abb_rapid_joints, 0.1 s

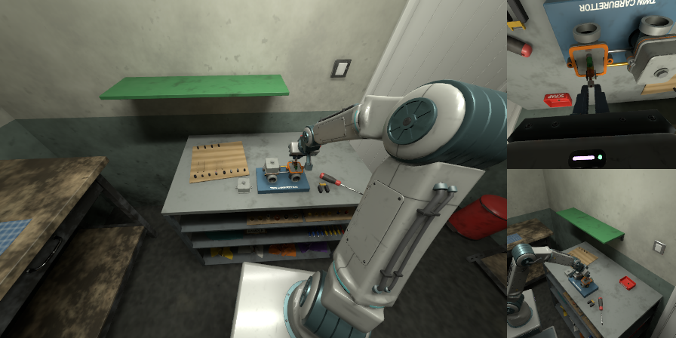R joints 25 20 32 115 -20 18 10, 602 41 155, 49 11 -87, -19 98 1, 10. Torso joints 510. Camera 3 161 672, 69 9 -72, 13 -99 0
MoveAbsJ [24.8,20.4,32.3,115.3,-20.1,18.3,9.8], vmax, fine, tool0;
g_MoveTo 9.9;
Set_torso [509.9];

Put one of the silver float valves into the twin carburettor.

MoveAbsJ [23.5,21.1,30.9,115.8,-21.0,16.9,10.7], vmax, fine, tool0;
g_MoveTo 0.1;
